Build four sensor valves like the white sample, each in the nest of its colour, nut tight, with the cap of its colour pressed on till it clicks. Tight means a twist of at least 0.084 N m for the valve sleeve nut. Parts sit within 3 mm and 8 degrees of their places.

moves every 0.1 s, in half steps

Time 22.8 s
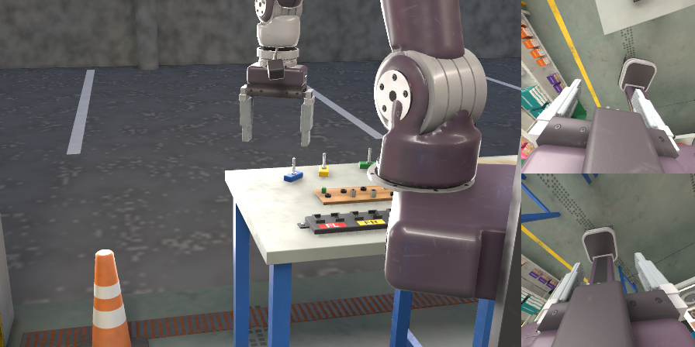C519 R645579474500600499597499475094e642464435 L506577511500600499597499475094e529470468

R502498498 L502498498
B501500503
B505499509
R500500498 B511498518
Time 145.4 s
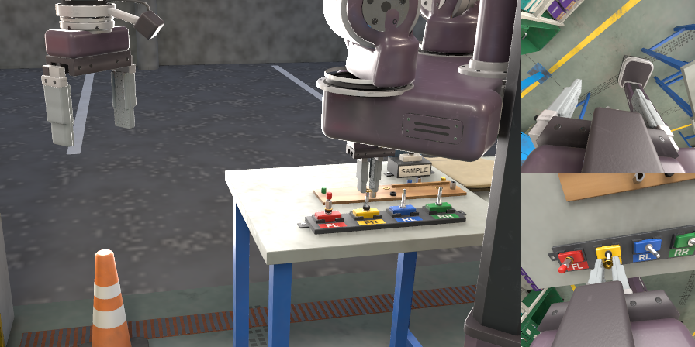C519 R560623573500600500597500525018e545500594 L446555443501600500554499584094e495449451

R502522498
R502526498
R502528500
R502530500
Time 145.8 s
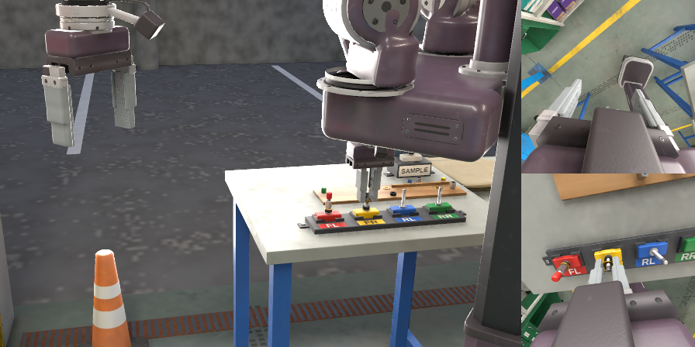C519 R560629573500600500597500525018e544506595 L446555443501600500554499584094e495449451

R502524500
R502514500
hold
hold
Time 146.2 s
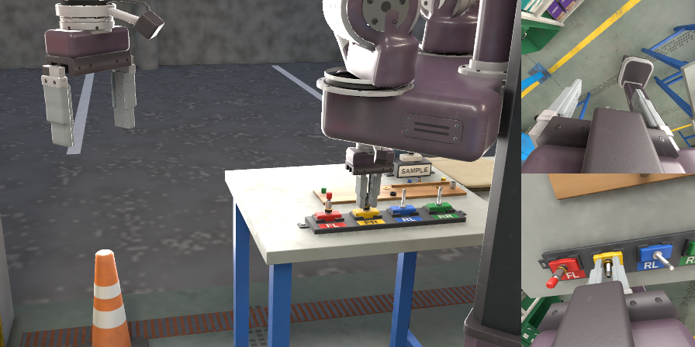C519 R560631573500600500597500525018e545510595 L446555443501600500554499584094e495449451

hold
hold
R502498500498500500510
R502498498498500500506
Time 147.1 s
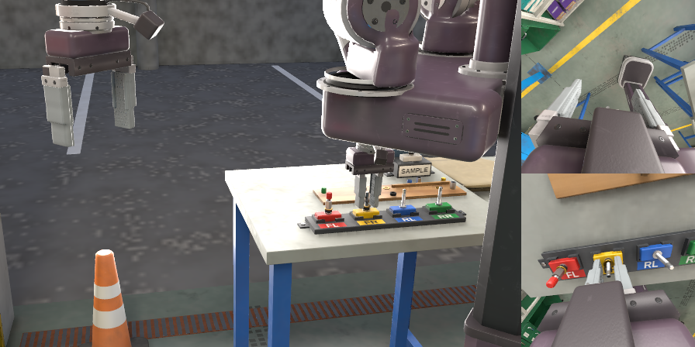C519 R560631573500600499597500525024e545510595 L446555443501600500554499584094e495449451

hold
R500484500
R500464504
R499442524502496500500
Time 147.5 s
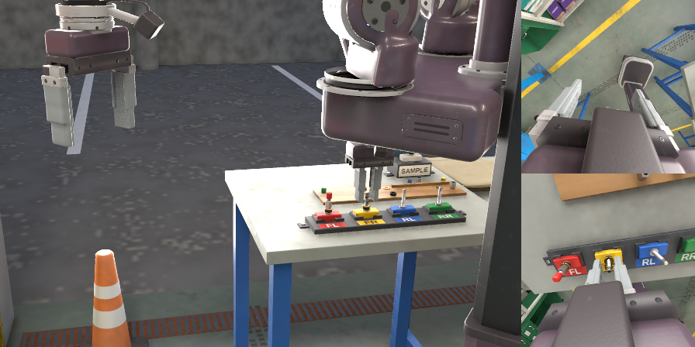C519 R560626574500600499597500525024e545506595 L446555443501600500554499584094e495449451

R499436550502490500500
R502464584500484500500
R511498608498478500500
R533518611500476498500
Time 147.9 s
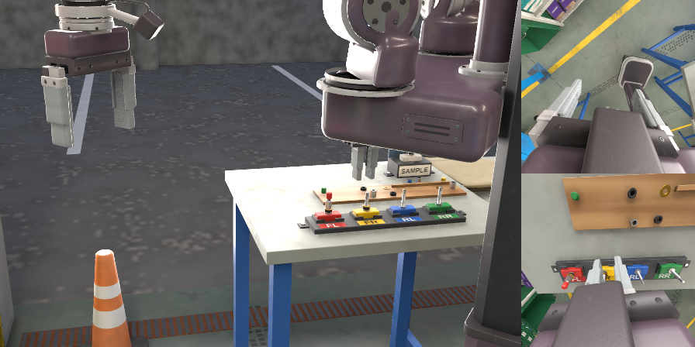C519 R561621592499600500593501537024e555494601 L446555442501600500554499584094e495449451

R551522601500476498500
R552530573500482500500
R541536547502488500500
R523534523
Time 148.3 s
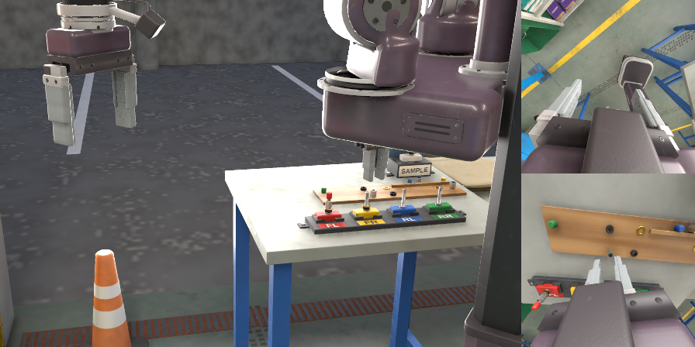C519 R571628606499600499588501548024e569500609 L446555443501600500554499584094e495449451

R508524508502496498500
R502512500
hold
hold
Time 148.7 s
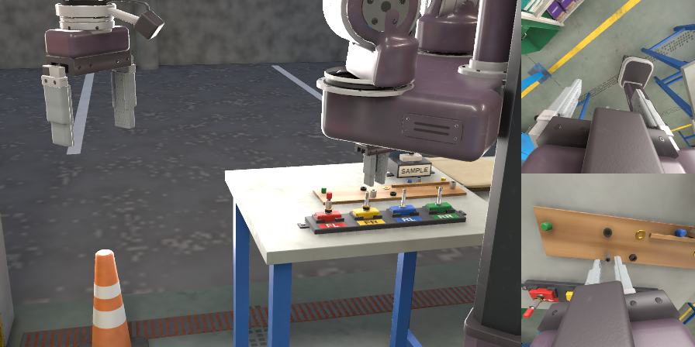C519 R571630607500600500587500549024e570503609 L446555443501600500554499584094e495449451

hold
R502516500
R500534498
R500536498
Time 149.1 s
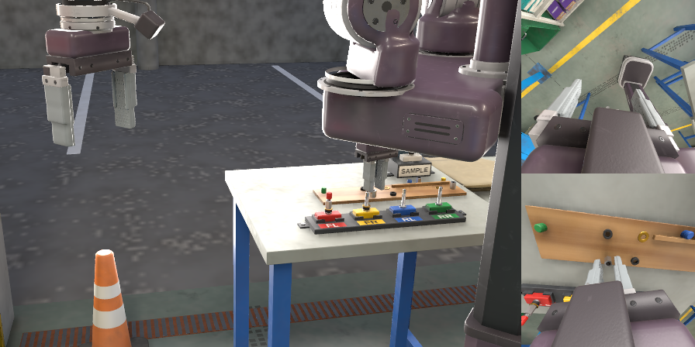C519 R571635606500600500587500549024e569507610 L446555443501600500554499584094e495449451

R502528500
R502514500
R502504498
hold
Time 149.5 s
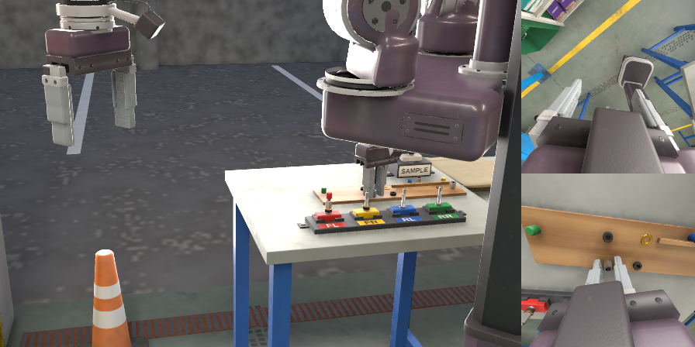C519 R571638607500600500587500549024e569511610 L446555443501600500554500584094e495449451

hold
R500498498500500502476
hold
hold
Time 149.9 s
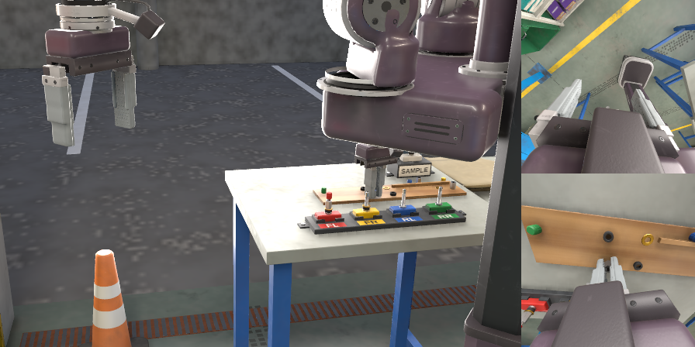C519 R571638607499600500587501549012e570511610 L446555443501600500554499584094e495449451

hold
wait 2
R502482500
R502462496500498500500
R498438482500480500500
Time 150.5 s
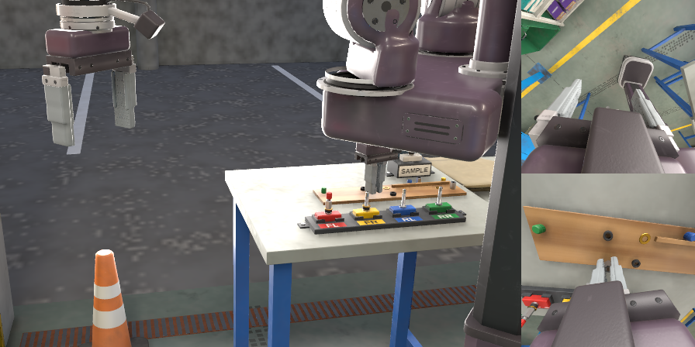C519 R571634607499600500587500549012e570507610 L446555443501600500554500584094e495449451

R493424468500456498500
R489434454500428498500
R487456448500406500500
R489474448498394500500
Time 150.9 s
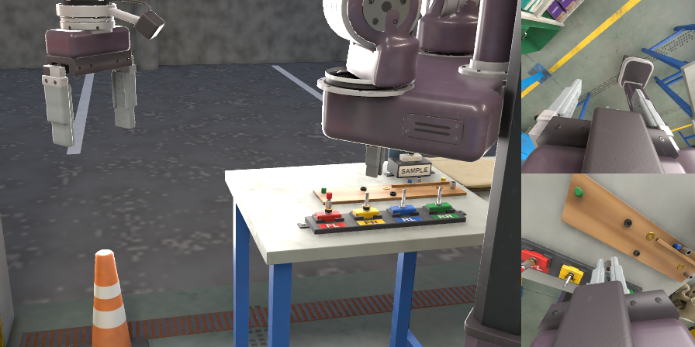C519 R568621598500600501554499584012e566495605 L446555443501600500554500584094e495449451

R489484454500390498500
R489488458500392498500
R491486458500392500500
R491486460500392500500e476494491 Le500502500
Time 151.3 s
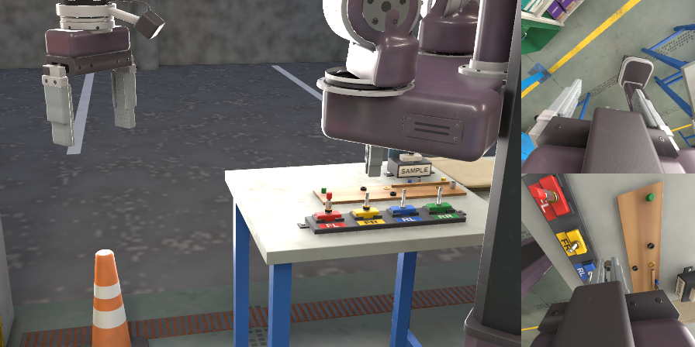C519 R566618589500600500477500597012e561492602 L446555443501600500554500584094e495449451

R491486460500392500500
R491488462500392500500
R491488460500392500500
R491486460500394500500
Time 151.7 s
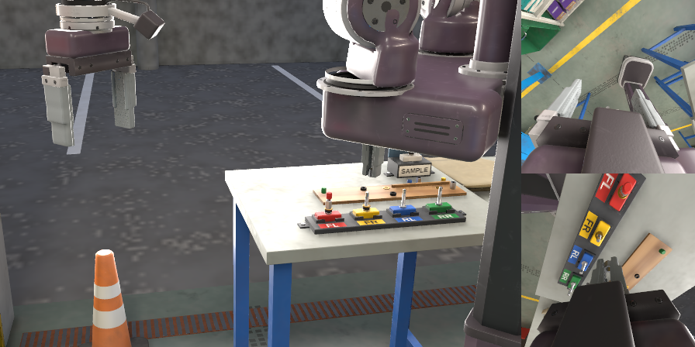C519 R563616581500600500414500551012e554491598 L446555443501600500554500584094e495449451

R491486460500394500500
R491490464500398500500
R493494468500410500500
R495504478500442500500
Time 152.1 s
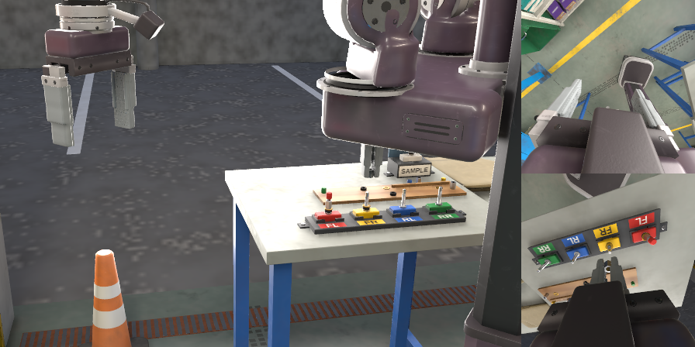C519 R561613574500600500402500480012e548491593 L446555443501600500554500584094e495449451

R500514490500472500500
R502512496
hold
hold
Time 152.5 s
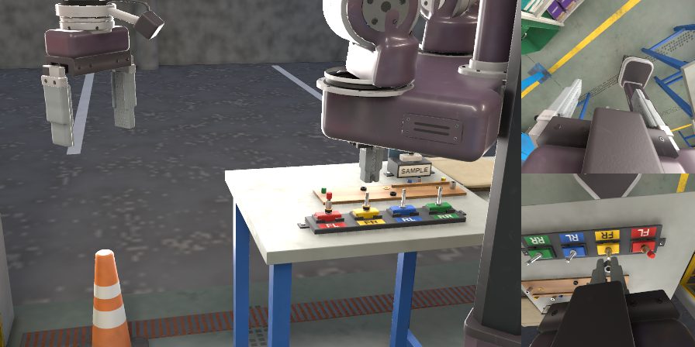C519 R561616572500600500405500468012e546493593 L446555443501600500554499584094e495449451

hold
R500506502
R498514506502500500500
R500518506506500502500
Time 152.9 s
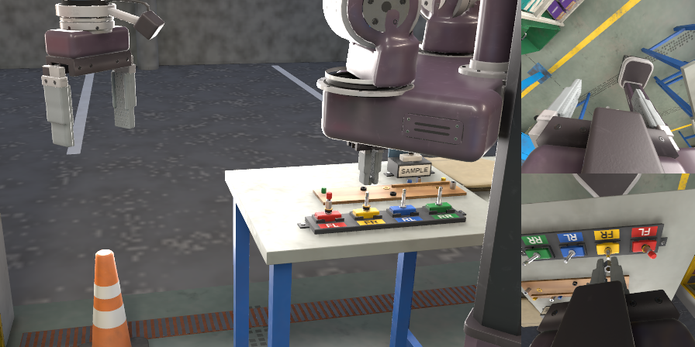C519 R560618573500600501405500468012e546495593 L446555443501600500554499584094e495449451

R502516502510500506500
R502516500512500508500
R502518498512500508500
R504518496508500506500
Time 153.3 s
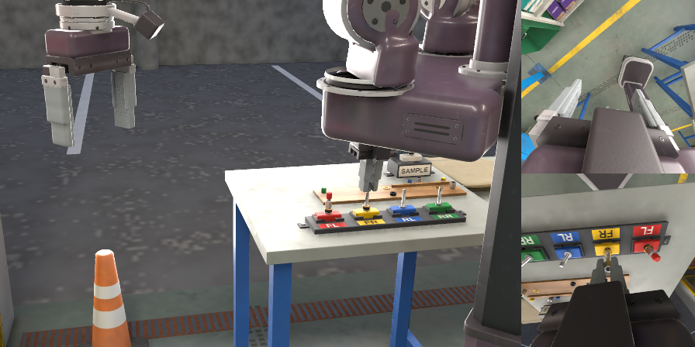C519 R560622573495599509405498468012e545501593 L446555443501600500554499584094e495449451

R504518498
R502516500
R502512500498500498500
R502506500
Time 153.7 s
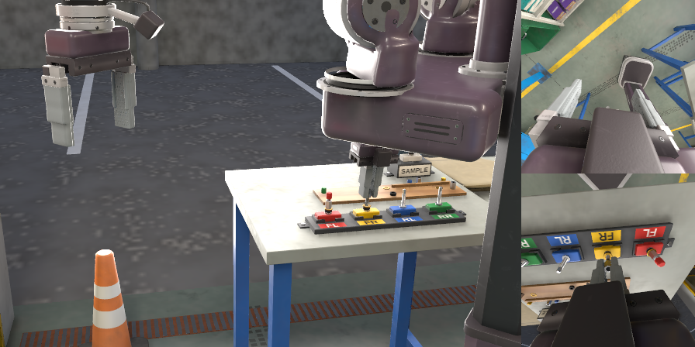C519 R560625573495599509405498468012e545505593 L446555443501600500554499584094e495449451

hold
hold
hold
R502506500490500496500
R500514500482500490500
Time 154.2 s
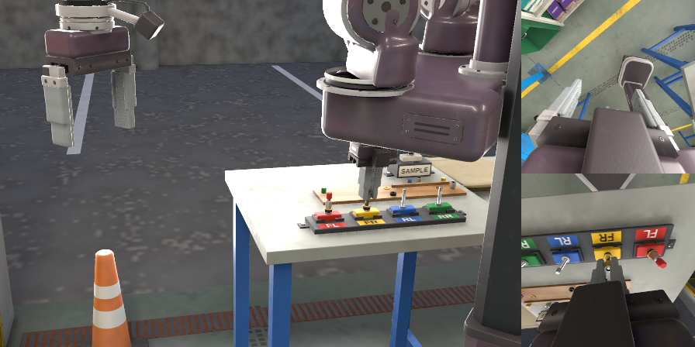C519 R560626573497600504405499468012e545505594 L446555442501600500554499584094e495449451

R500518500
R502518500496508496500
R502510500498548500500
R502502500500594502500
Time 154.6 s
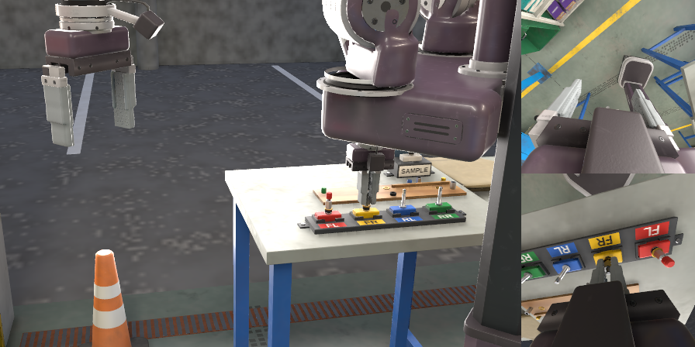C519 R560629573500600500400500491012e545507595 L446555443501600500554499584094e495449451

R502500500502616502500
R502500500500618500500
R500500500500618502500
R500500500500620502500e498502504
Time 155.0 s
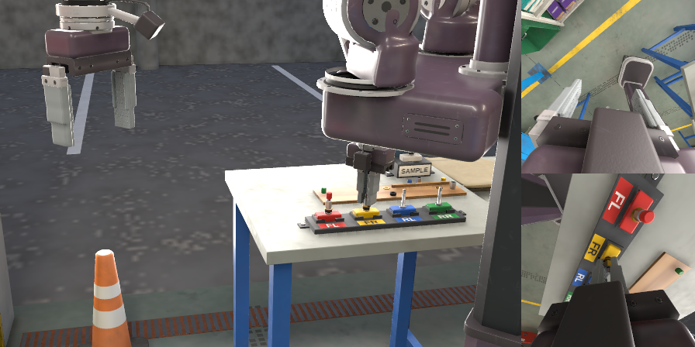C519 R560629573500600501429499571012e545507594 L446555443501600500554499584094e495449451

R502500500500620502500
R502500500500620500500
R502500500500620500500
R502500500500620502500
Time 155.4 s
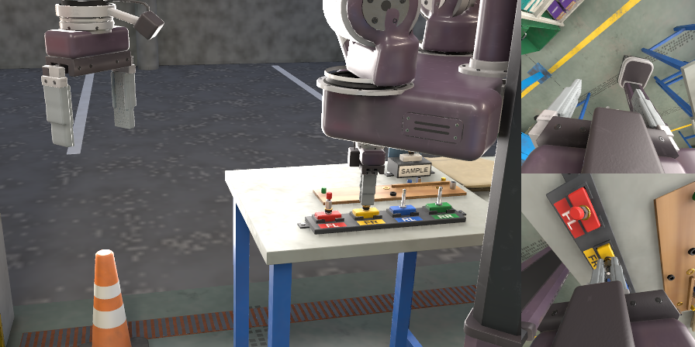C519 R560629573500600500510499599012e544507594 L446555443501600500554499584094e495449451

R502500500500620502500
R502500500500618502500
R502498500500618502500
R502498500500620502500
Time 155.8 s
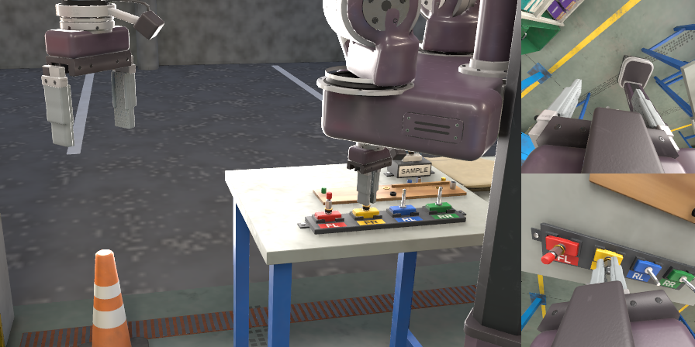C519 R560629573500600501583500556012e545507594 L446555443501600500554499584094e495449451

R502500500500620502500
R502500500500620502500e500502506
R502498500500618502500
R502498500500618502500
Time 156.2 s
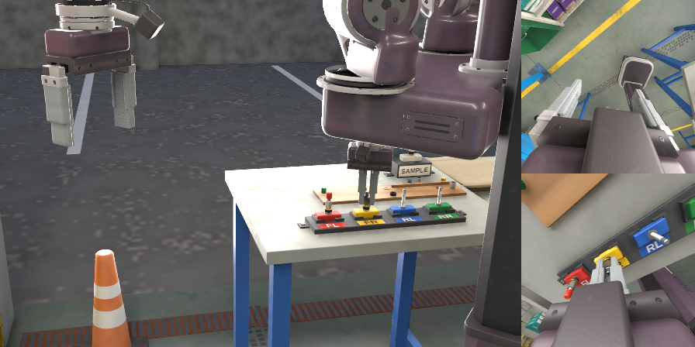C519 R560629573500600500596500471012e545508595 L446555443501600500554499584094e495449451

R502498500500618502500
R502500500500620502500
R502500500500620502500
R502498500500620502500
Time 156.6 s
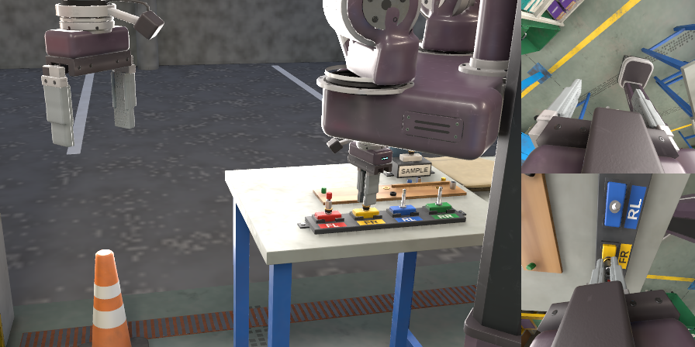C519 R560629573500600500538500408012e545507595 L446555443501600500554499584094e495449451

R502498500500618502500
R502498500502618502500
R502498500502620502500
R502500500500612502500
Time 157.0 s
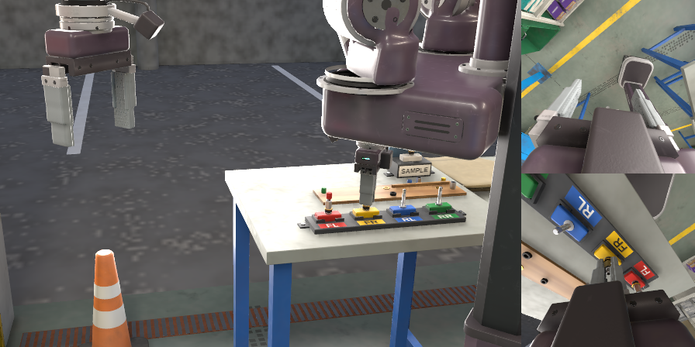C519 R560629573500600500454500411012e545507594 L446555443501600500554499584094e495449451

R502500500500570502500
R502498500500526500500e494502504 Le500502500
hold
hold
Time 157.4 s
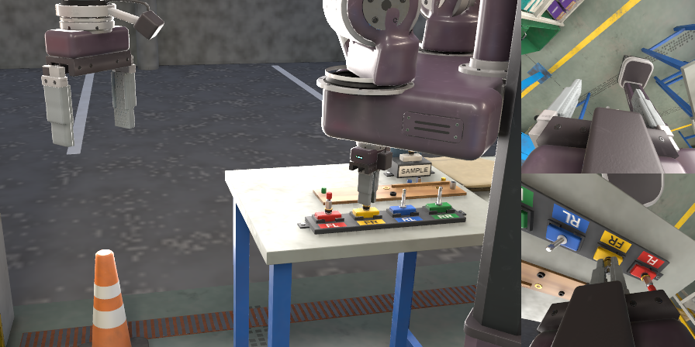C519 R560629573500600500436500423012e545508595 L446555443501600500554499584094e495449451

R502500500500500500512
hold
hold
hold
R502498500500492500500
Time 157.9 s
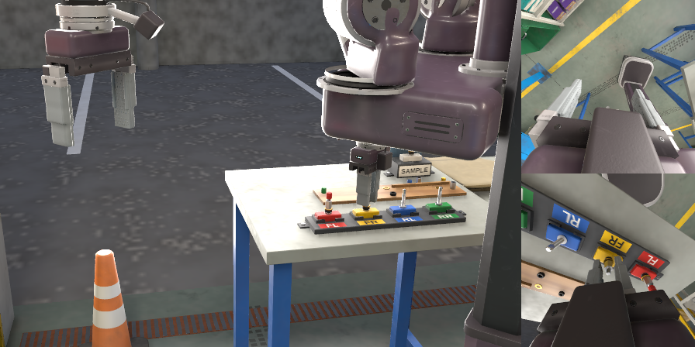C519 R560629573500600500436500423024e545508595 L446555443501600500554499584094e495449451

R502496500500452500500
R500496498500408500500
R502498498502388500500
R502498500502384500500
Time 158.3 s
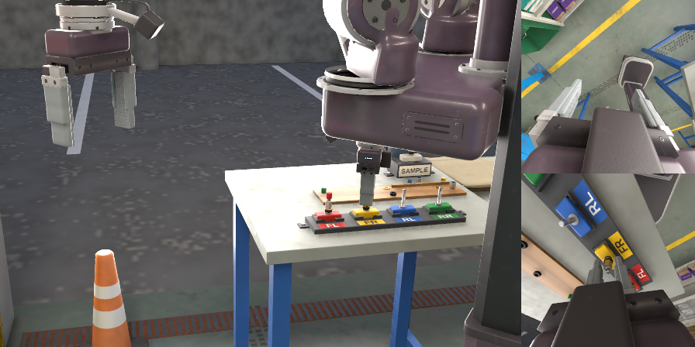C519 R560629573500600500486500401024e545507595 L446555443501600500554499584094e495449451

R502498500500382498500
R502500498500382498500
R502500498500382498500
R502500498500380498500
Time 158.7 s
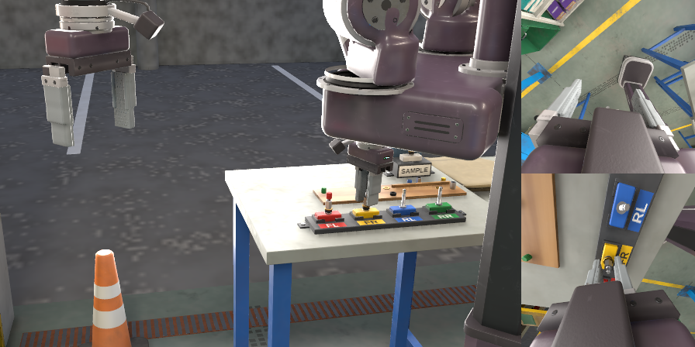C519 R560629573500600501567500426024e545507594 L446555443501600500554499584094e495449451

R502498500500380500500
R502498500500382500500
R502498500500382498500
R502500500500382498500
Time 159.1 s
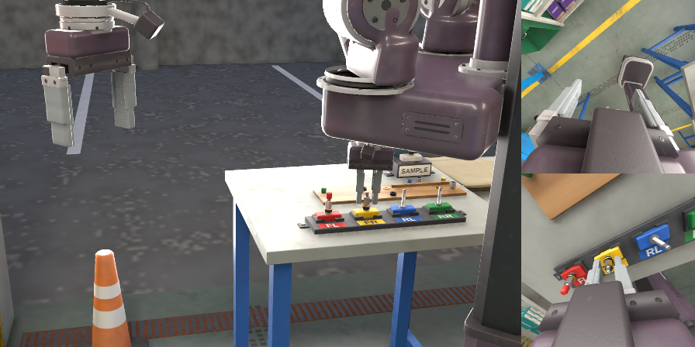C519 R560629573500600500600500504024e545507595 L446555443501600500554499584094e495449451

R502500500500382498500
R502498500500382498500
R502498500500382498500
R502498498500382500500
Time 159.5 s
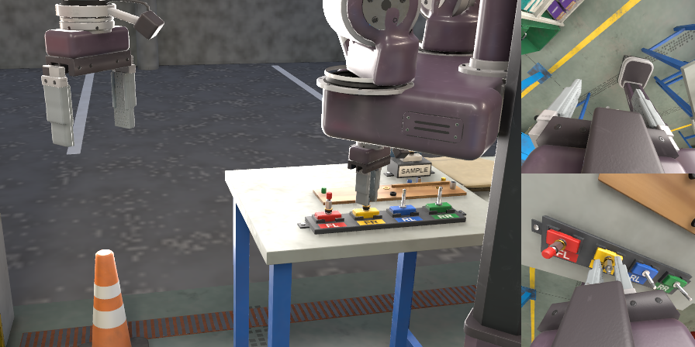C519 R560629573500600500561500579024e545507594 L446555443501600500554499584094e495449451

R502500498500382500500
R504500500502382498500
R502498500502382498500
R502498500500382500500
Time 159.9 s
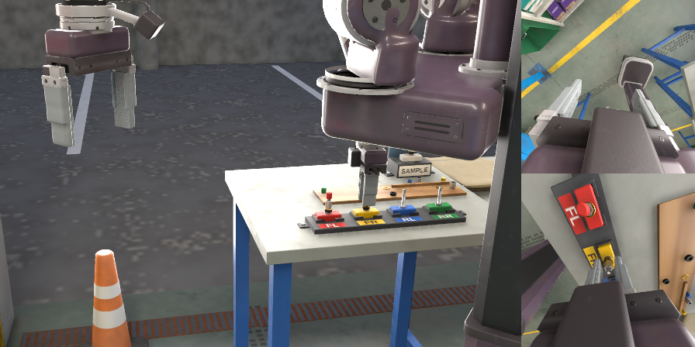C519 R560629573500600500479500598024e545507594 L446555443501600500554499584094e495449451

R502498500500380500500
R502500500500382498500e496504502
R502500500502382498500
R502498498502390500500
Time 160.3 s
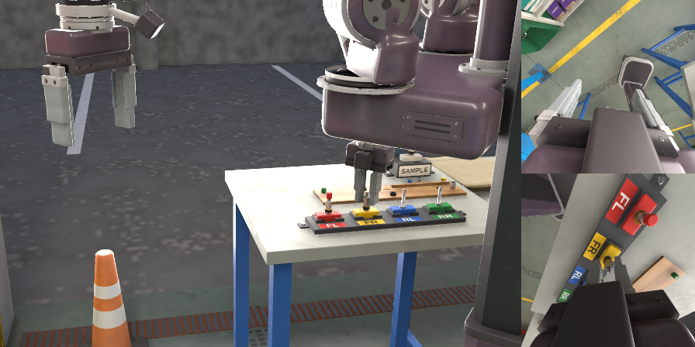C519 R560629573500600500411500547024e545507595 L446555443501600500554499584094e495449451

R502498498500430500500
R502498500500474500500
R502500500500496500500
hold
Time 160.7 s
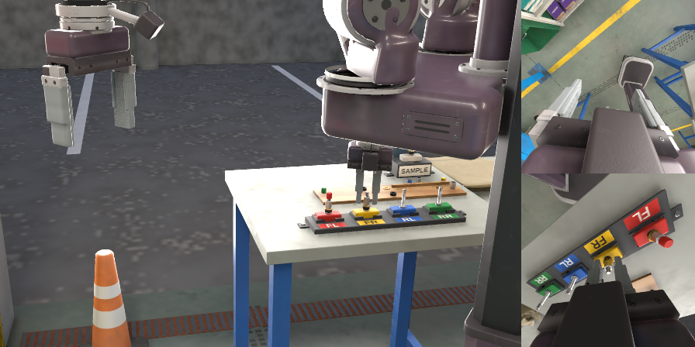C519 R560629573500600500401500517024e545507595 L446555443501600500554499584094e495449451

R502500500500500500476
R502498500
hold
hold
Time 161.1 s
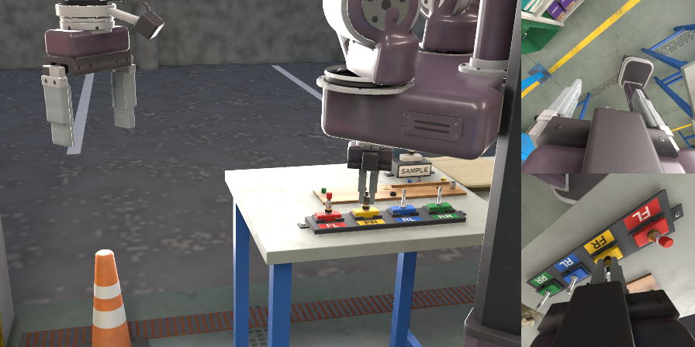C519 R560629573500600500401500517012e545507595 L446555443501600500554499584094e495449451

R502500498500510500500
R504500498500550500500
R504500498500592502500
R502500498500614502500
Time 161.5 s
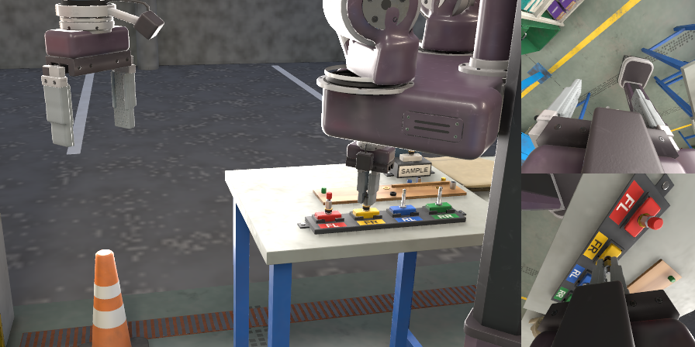C519 R560629573500600501419499559012e545507595 L446555443501600500554499584094e495449451

R502500498500618502500
R502500500498618502500
R502500500498618502500
R502500500500620502500
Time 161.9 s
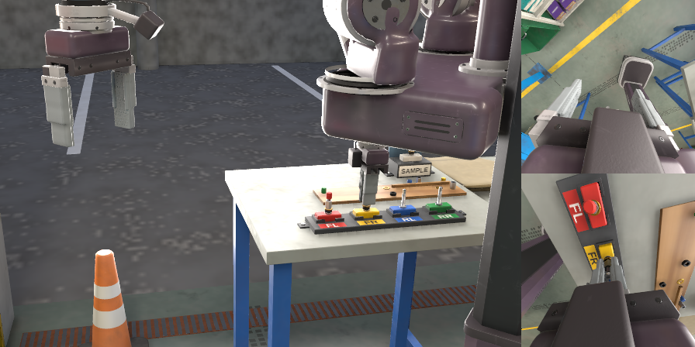C519 R560629573500600500493500600012e545507595 L446555443501600500554499584094e495449451

R502500500500618502500
R502500500500618502500e496504506 Le500502500
R502500500500618502500
R502500500500618502500
